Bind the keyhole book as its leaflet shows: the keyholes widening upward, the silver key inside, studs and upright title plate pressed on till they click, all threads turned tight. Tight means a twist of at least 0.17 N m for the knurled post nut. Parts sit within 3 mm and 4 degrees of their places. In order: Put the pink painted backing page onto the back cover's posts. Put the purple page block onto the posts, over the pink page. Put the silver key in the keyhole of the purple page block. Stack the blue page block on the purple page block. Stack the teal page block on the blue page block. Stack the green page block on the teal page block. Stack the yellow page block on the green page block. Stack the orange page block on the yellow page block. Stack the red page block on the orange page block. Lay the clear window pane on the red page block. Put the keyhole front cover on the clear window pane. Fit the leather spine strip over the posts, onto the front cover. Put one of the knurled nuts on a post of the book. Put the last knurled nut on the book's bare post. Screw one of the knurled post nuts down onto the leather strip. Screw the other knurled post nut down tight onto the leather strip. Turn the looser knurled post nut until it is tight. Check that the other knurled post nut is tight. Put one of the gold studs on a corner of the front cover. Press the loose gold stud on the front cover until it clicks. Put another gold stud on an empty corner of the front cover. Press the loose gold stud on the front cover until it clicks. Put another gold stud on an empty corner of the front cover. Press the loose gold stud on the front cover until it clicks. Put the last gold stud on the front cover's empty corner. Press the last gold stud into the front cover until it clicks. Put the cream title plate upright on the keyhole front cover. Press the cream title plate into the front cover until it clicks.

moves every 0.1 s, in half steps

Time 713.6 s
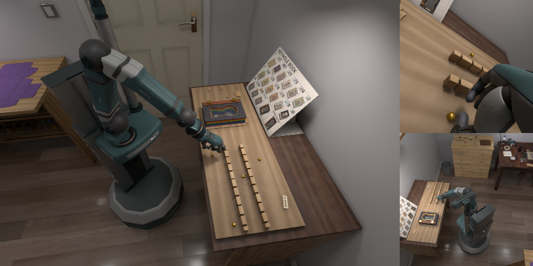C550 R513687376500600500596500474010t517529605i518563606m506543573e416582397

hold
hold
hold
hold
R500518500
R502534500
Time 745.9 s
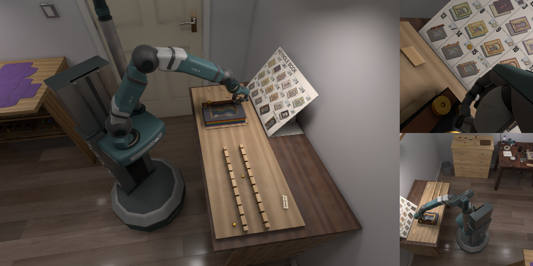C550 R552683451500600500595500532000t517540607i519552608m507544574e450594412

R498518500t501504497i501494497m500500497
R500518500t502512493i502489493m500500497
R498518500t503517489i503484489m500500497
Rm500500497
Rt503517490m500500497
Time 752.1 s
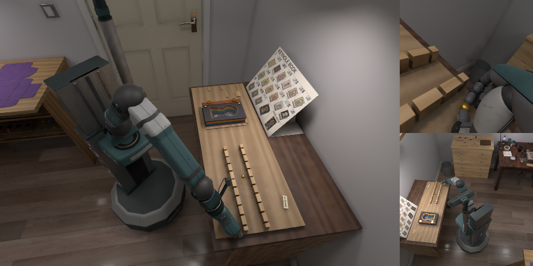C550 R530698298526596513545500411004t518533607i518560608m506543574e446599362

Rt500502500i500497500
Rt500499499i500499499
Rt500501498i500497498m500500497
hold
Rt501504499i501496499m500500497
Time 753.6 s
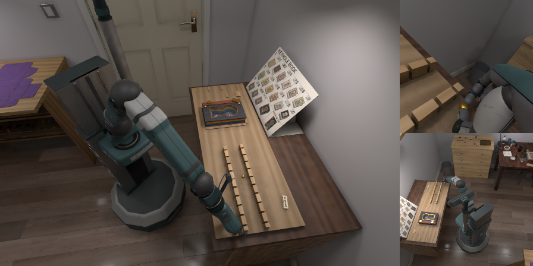C550 R530690298527595513546500411003t518534606i518557608m507544565e443596365

R517468549500492500500
R525484578500486500500
R526492597500482500500
R526494607500482500500
R523494610502480500500
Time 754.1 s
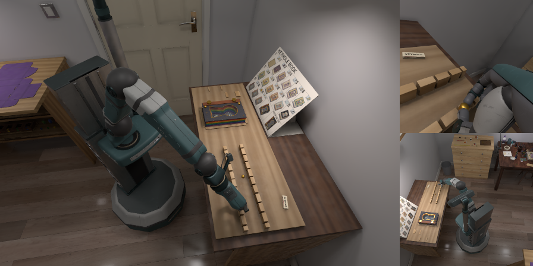C550 R535685318525595516556499417003t518534606i518557608m507544565e441591374

R519494611502480500500
R514494614502480500500
R510494615500480500500
R505494616500480500500
R501494615502480500500
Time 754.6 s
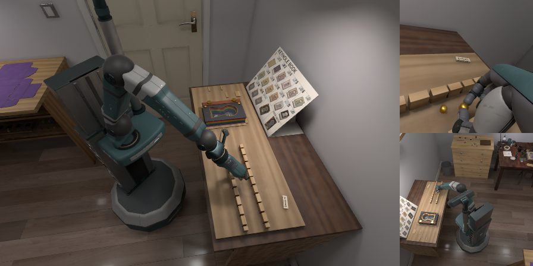C550 R537684347521596520571499429003t518534606i518557608m507544565e436587384

R495492616502478500500
R491492615500478500500
R485492614502478500500
R479494614502478500500
R473494613502478500500
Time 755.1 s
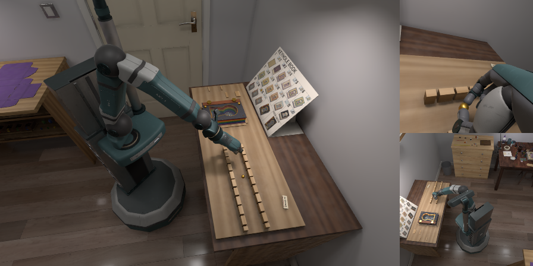C550 R533682376517596524583499444003t518534606i518557608m507544565e428583393

R469492612502478500500
R463492611502476500500
R458492609500476500500
R452492606502476500500
R449492603502476500500
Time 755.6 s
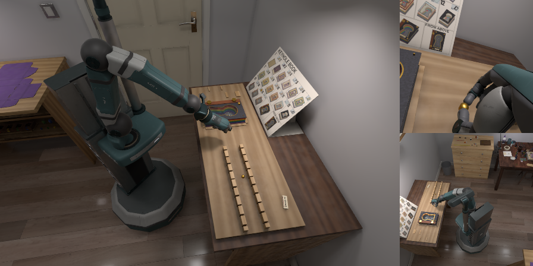C550 R522680404512596527593499463003t518534606i518557608m507544565e416581397

R444492598501476502500
R442492589501476502500
R452494571502482500500
R463496551502486500500
R480498530
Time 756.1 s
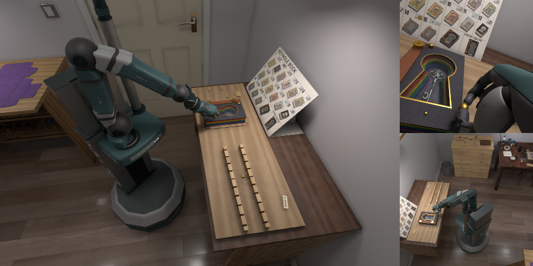C550 R509679422506596529598499480003t518534606i518557608m507544565e405580397

hold
hold
hold
hold
hold
R499514498
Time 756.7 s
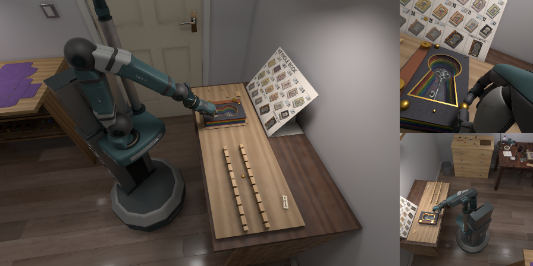C550 R508679424506595529598500481003t518534606i518557608m507544565e405580397

R497528493500502500500
R499530494
R499522496
R499516498
R499512498
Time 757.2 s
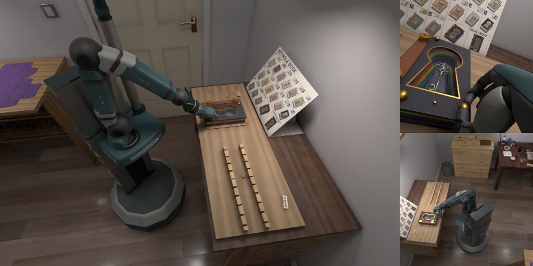C550 R508685423506595529598500480003t518534606i518557608m507544565e409580398

R500508498
hold
hold
R500500500
R500496500
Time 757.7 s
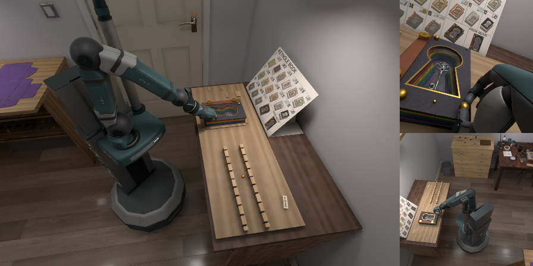C550 R508685423506595529598500480002t518534606i518557608m507544565e409580398

R499496498
hold
R499500498
R500504500t500501499i501497498
R500506500
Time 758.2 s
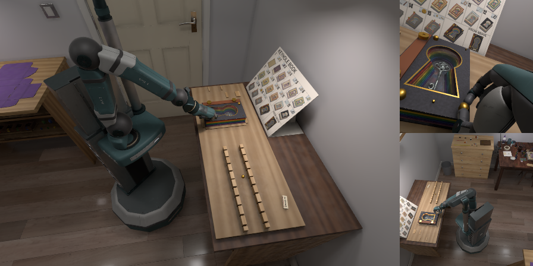C550 R508685423506596529598500480003t518534606i518557608m507544565e409580398

R500506500m500500501
R500506500
Rt500502500i500496499
Rt500502499m500500499
hold
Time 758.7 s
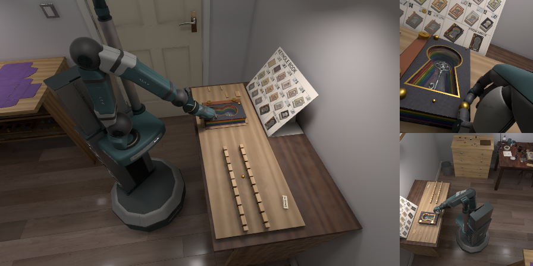C550 R508685423506596529598500480003t518534606i518557608m507544566e409580398

R500502498i501496498
R499494496500502500500
R499484494
R499482487500504500500
R500484484500504500500
